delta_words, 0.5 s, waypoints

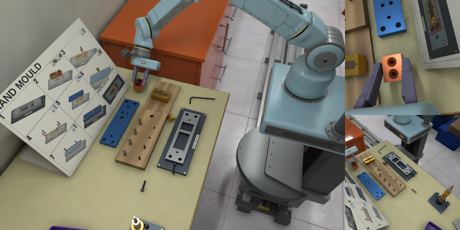R -144 733 746, -24 71 -67, -94 0 34, 31. Camera 1520, 0 79 62, 100 1 0

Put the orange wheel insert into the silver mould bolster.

R right 73 up 37 near 72 cw 33 tipright 1 close 30
